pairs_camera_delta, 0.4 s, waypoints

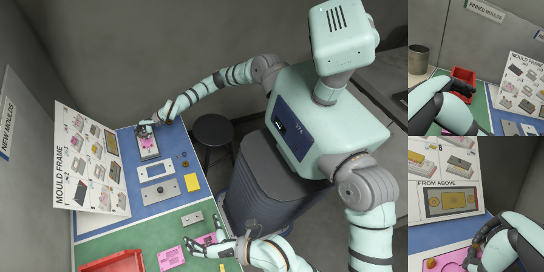R -290 11 1036, -32 90 31, -90 -38 19, 1, tips 15 28 90, 16 47 92, 6 37 55. L -7 257 622, -51 -36 78, 79 -55 26, 81, tips 13 10 103, 18 -89 104, 3 -89 105. Base. Camera 1682, 4 -59 -81

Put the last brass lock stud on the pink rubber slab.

R: position x=+0 y=+0 z=+0 grip=+5 thumb thumb_x=+0 thumb_y=-4 thumb_z=+0 index index_x=+0 index_y=+4 index_z=+0 middle middle_x=+0 middle_y=+0 middle_z=+0 | L: position x=+0 y=+0 z=+0 rotation rx=+0.1 ry=+0.0 rz=+0.0 | base forward=+0 left=+0 turn_left=+0.0
